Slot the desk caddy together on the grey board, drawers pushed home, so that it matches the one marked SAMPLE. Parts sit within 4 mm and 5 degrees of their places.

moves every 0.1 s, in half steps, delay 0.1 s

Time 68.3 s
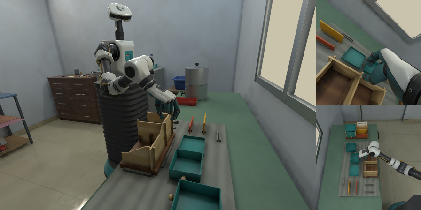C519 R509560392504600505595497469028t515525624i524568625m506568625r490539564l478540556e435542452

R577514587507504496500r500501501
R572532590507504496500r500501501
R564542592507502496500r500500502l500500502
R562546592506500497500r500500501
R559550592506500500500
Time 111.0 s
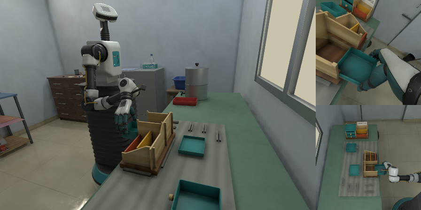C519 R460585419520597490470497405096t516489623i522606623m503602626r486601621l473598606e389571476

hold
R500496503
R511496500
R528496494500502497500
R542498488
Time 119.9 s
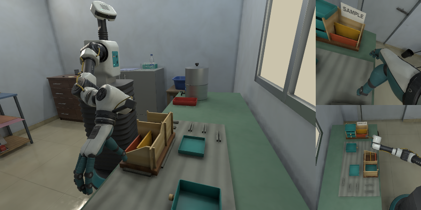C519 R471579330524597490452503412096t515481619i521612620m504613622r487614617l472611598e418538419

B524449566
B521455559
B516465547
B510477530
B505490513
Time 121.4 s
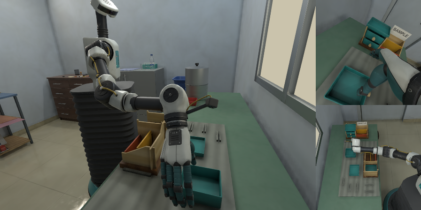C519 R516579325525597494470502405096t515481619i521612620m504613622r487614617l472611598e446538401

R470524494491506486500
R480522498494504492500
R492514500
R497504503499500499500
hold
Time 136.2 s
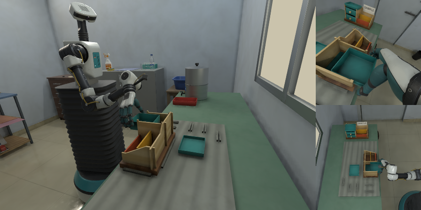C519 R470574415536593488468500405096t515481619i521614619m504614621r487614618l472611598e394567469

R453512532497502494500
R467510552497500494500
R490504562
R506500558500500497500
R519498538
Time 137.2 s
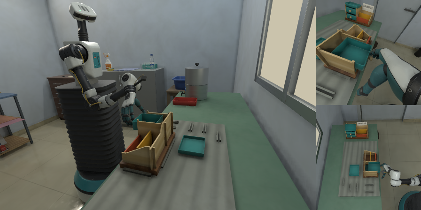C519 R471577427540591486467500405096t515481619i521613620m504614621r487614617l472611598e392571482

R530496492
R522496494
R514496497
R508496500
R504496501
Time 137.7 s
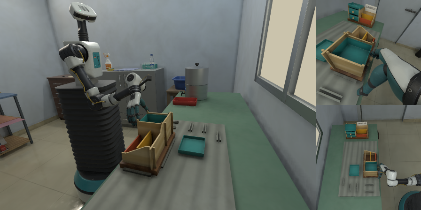C519 R477577424540591486467500405096t515481619i521613620m504614621r487614617l472611598e398569480

hold
hold
hold
R482492508t500493496i501512490m500511492r500510492l499510492
R469486512499496501500t502489493i501514488
R465470514496486510500t500491494i500511491
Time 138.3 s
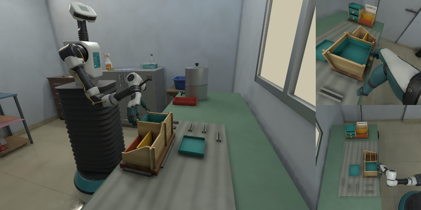C519 R477576425540591486467500405096t515479619i521615619m504616620r487616616l472613596e398569480

R473454511495476517500t500495496i500503499
R487446507495464523500l500502498
R502448504498458526500i500498502
R513454504499452524500
R521460504502450521500
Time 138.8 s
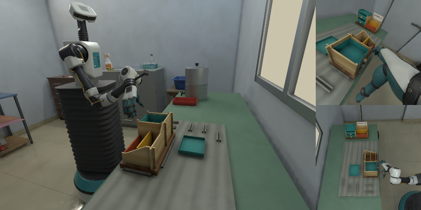C519 R472567427529595491490494401096t515470612i521624612m503625613r487624610l471620590e398569478

R526468505502450518500
R528472505500450517500
R527474506499452513500
R523476508497458509500
R517480508496466504500
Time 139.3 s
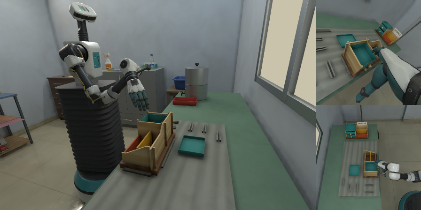C519 R478560428515599501533496406096t515469612i521624612m503625613r487624610l471620589e403564471

R514484508494474503500
R507488504496484502500
R502492504500494500500
hold
hold
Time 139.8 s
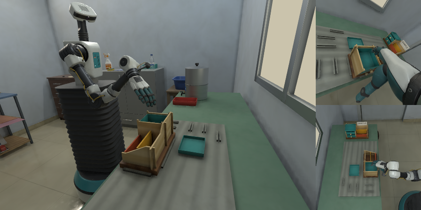C519 R481558429512599501551495414096t515469612i521624612m503625613r487624610l471620589e405563469

hold
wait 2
B502494502
B505484506
B509472510
R500502492 B513462513
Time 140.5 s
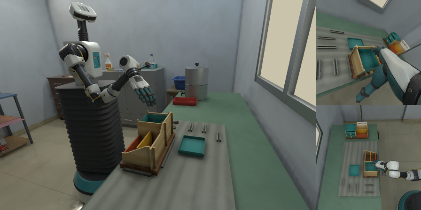C519 R482557428512599501551495414096t515469612i521624612m503625613r487624610l471620589e405563466

B516452517
B519445520
B521439522
B522436523
B522436523
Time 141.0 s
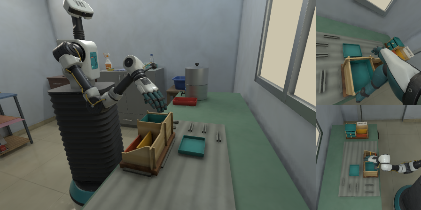C519 R493558408512599502556495417096t515469612i521624612m503625613r487624610l471620589e415563443

B522437523
B520441521
B518447519
B516453517
B513463513
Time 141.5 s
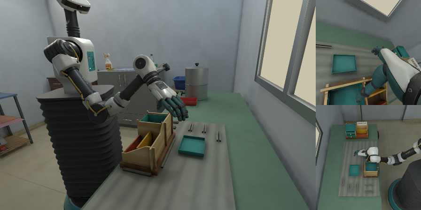C519 R510558386512599503563495422096t515469612i521624612m503625613r487624610l471620589e428563415

B509474509
B505486505
hold
hold
hold
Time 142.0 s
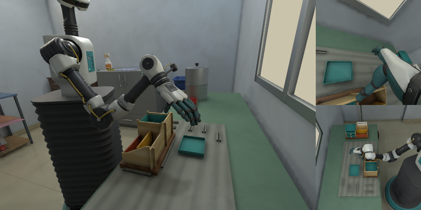C519 R516558378511599504565495424096t515469612i521624612m503625613r487624610l471620589e434563405

hold
hold
hold
hold
hold
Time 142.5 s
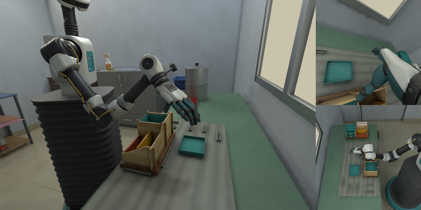C519 R516558378511599504565495424096t515469612i521624612m503625613r487624610l471620589e434563404

R500498503499492501500
R504502501499482501500
R509504503497470503500
R511506505497462503500
R513508507496454504500
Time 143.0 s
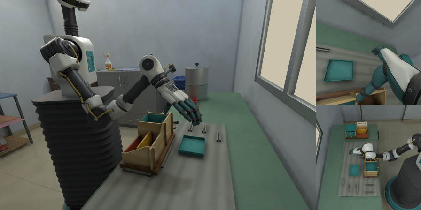C519 R517559378510599504573496432096t515469612i521624612m503625613r487624610l471620589e433563402

R513510507497448503500
R512510508496446502500
R512510508496444502500
R512512511499444501500
R512514511499444501500
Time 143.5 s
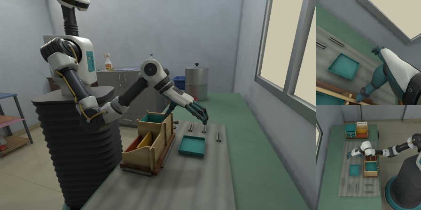C519 R520562380505600503595496469096t515469612i521624612m504625613r487624610l471620589e430561392

R509516511499444501500
R509518511499444501500
R507520513500446500500
R509524514500446500500
R509526517499444501500
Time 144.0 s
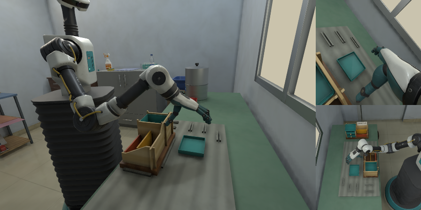C519 R523567382501600503599498516096t515469612i521624612m504625613r487624610l471620589e430557383

R509528517499444501500
R510530518497444500500
R509532520499444499500
R510532521499444499500
R510534521499446499500
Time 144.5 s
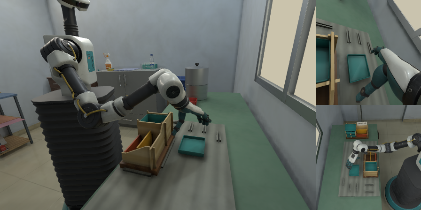C519 R526575386499600502580500560096t515469612i521624612m504625613r487624610l471620589e435553384

R512534522498446496500
R510532521498446496500
R508528518497452497500
R505526515497462500500
R500526511497474500500
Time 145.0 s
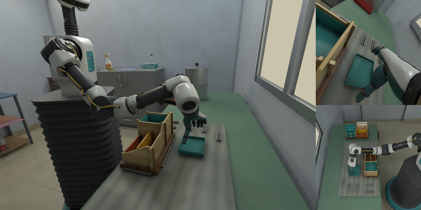C519 R529584390500600501545499589096t515469612i521624612m504625613r487624610l471620589e446548390

R499522507500486500500
R497514503500494500500
hold
hold
hold
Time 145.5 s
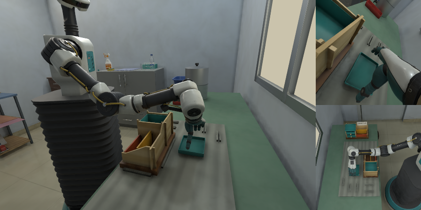C519 R529590392500600500533500594096t515469612i521624612m504625613r487624610l471620589e450545393

R500512500t500505503i500496504m500495504r500496503l501495505
R504528498
R503536500i500494504m500495504r500496503l501495505
R500528500i500492505m500494504r500496503l500495504
R499518501i500493504m500494504r500497503l500495504
R497510503t500501501i500499500m500494503r500497503l500495504
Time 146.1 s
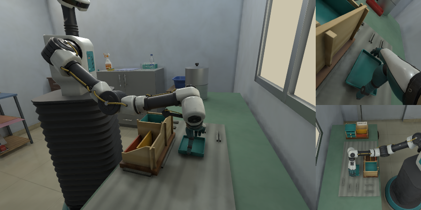C519 R530596391499600500533500594096t516474615i521617617m504618618r487620613l472614595e451544394

Rt500499500m500495503r500496503l500495504
Rt499498499i500502499m500495503r500495503l500495503
Rt500503501i500499501m500499500r500493504l500498501
R497498500t500511505i500495503
R497498500t501518507i499491503m500497499r500497501
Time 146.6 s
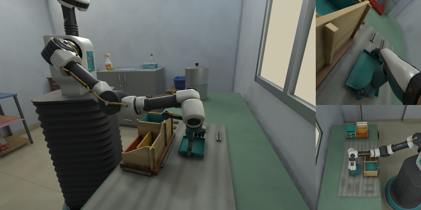C519 R530598391500600500533500594096t515473615i521616618m504613622r487613618l472606601e451544395

Rt500517506i500492503m500495501r500496501
Rt500516506i500490504m500492502r500494502l500499501
R497498503501500499500t499515505l500498502
Ri500492503m501492502
Rm501493502r501495502
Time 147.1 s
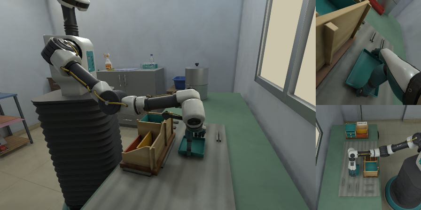C519 R530598391500600500533501594096t516478618i521614619m503613621r487613618l472607601e451544394

Rt499512504l499500500
hold
Rt498512504
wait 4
R497494503
R497488503
R497476503
R499462501
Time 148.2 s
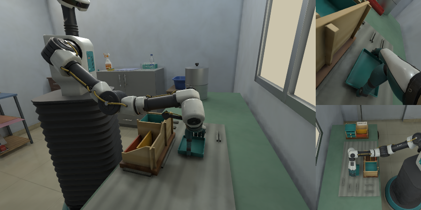C519 R530597391500600500533500594096t516478618i521615619m504613622r487614618l471604602e451544394

R496448502499498499500
R490434502497496500500
R484416502496496499500
R480402503494496497500
R472396506496496496500
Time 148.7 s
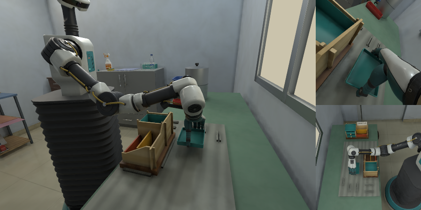C519 R529584391501600498531501595096t516478618i521615619m504614622r487614618l471604602e449545392

R462396511497498494500
R444404518496500493500
R429420529496500493500
R413446539497502494500
R405472545500504497500
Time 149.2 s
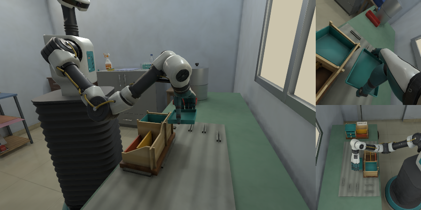C519 R516560395507600493530504595096t516478618i521615619m504614622r488614618l471604602e439550383

R399492548501504499500
R401500546501504499500
R413504542500502497500
R429504534
R452510524
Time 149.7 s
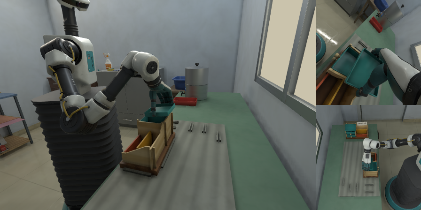C519 R494559405510599492533504594096t516478618i521615619m504614622r488614618l471604602e419555372

R473516513500500500500
R490512507
hold
hold
hold
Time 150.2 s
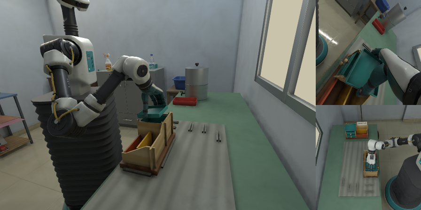C519 R489562408511599492533504594096t516478618i521615619m504614622r488614618l471604602e415556371

hold
hold
R499498501
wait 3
R502506504499500499500
R503514508
R502516510499498499500
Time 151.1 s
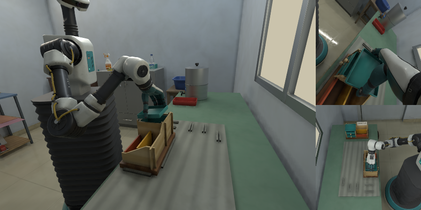C519 R489562407511599492533504594096t516478618i521615619m504614622r488614618l471604602e415556372

R500512506
R496506504499500499500
R492502506
R493500507502500507500
R500502506505500513500
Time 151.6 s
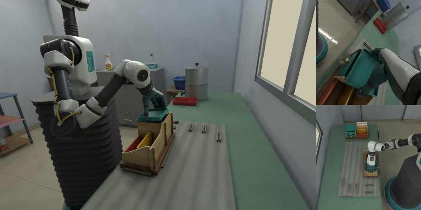C519 R489566408511599491533504594096t516478618i521615619m504614622r488614618l471604602e414559375

R503504506507500515500
R504504504507500513500
R501502501507500507500
R500502500506500503500
R499502499
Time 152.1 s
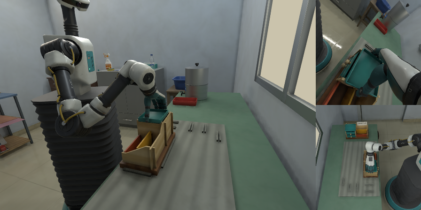C519 R490567409502600497532502595096t516478618i521614619m504613622r488613619l471604602e417559376

hold
R499500501500500500500
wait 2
Rt499506502i500496502m500496501r500497501
R499496501t500499500i500500501m500499500r500499500l500501500
R499490501t499498499i500502499m500502499r500502499l500502499
R499482501t499496497i500503497m500504497r500504497l500504497
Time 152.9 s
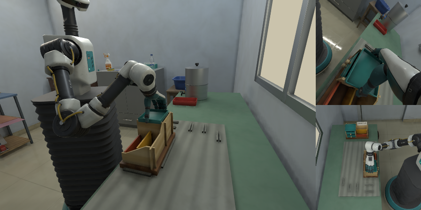C519 R489567409501600498532501595096t517477618i521617618m504614621r487614618l471605602e416558375

R500468503t502492494i500510491m500508493r500510493l500514489
R500458503t497492493m500511491r500508494
R499458501t499495495i500505496m500508494r500508493
R499460501t498499498r500504496l500505495
R499456501r500502498l499504496
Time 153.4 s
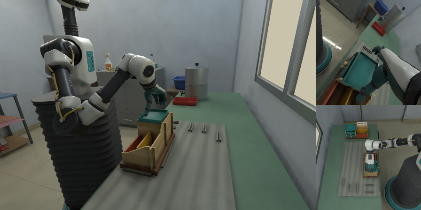C519 R490560409501600498532501595096t515468610i521625610m504626612r487625610l471618592e419555372

R499450501t500500501
R497456503t500500501
R497466503l500501499
hold
R499490501
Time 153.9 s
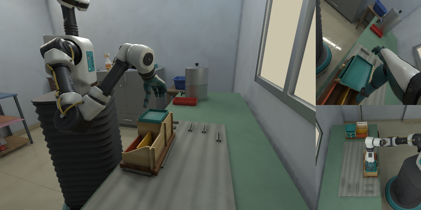C519 R489551409501600498532501595096t515468611i521625611m504626612r487626609l470621588e423550369

hold
hold
hold
hold
hold
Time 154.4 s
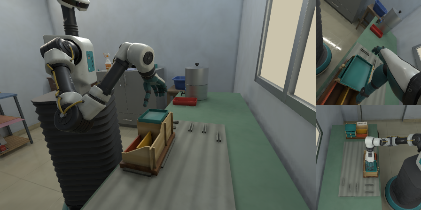C519 R489550409501600498532501595096t515468611i521625611m504626612r487626609l471621588e424550369

hold
hold
hold
hold
hold
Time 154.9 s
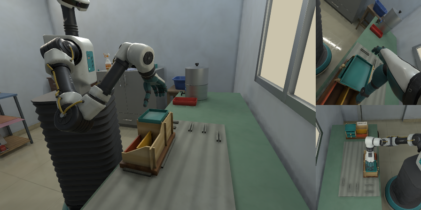C519 R489550409501600498532501595096t515468611i521625611m504626612r487626609l471621588e424550369

done
